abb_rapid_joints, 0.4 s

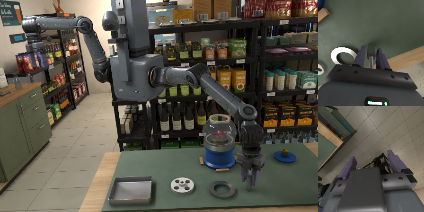R joints 167 -2 145 81 85 81 -129, 429 -345 509, 0 0 -100, 0 -100 0, 94. L joints 118 51 140 52 27 52 133, 362 800 63, -1 0 -100, 16 99 0, 32. Torso joints 755. Base. Camera 1256 967 716, -79 -51 -34, -52 85 -7
T_ROB_R: MoveAbsJ [167.1,-2.0,145.5,81.2,84.6,81.0,-129.1], vmax, fine, tool0;
T_ROB_R: g_MoveTo 94.0;
T_ROB_L: MoveAbsJ [118.0,51.4,139.8,52.4,27.4,52.1,132.9], vmax, fine, tool0;
T_ROB_L: g_MoveTo 32.3;
Set_torso [755.0];
Set_base [0.0,0.0,0.0];

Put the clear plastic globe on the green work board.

T_ROB_L: MoveAbsJ [123.6,49.6,135.7,54.5,27.7,54.1,132.8], vmax, fine, tool0;
